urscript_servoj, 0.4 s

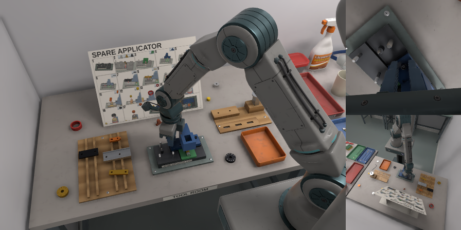R joints -38 39 -2 109 1 32 -23, 452 287 860, 1 -1 -100, 85 -52 1, 16. Torso joints 538. Base. Camera -194 429 1677, 68 -16 -72, -25 -97 -2
servoj([-0.6616, 0.6772, -0.0330, 1.9071, 0.0221, 0.5546, -0.4068])
rq_move(217)
set_torso([0.538])
set_base([0.000, 0.000, 0.0000])

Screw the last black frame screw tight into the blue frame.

servoj([-0.4725, 0.6848, 0.2057, 1.9145, -0.2547, 0.5578, -1.0744])
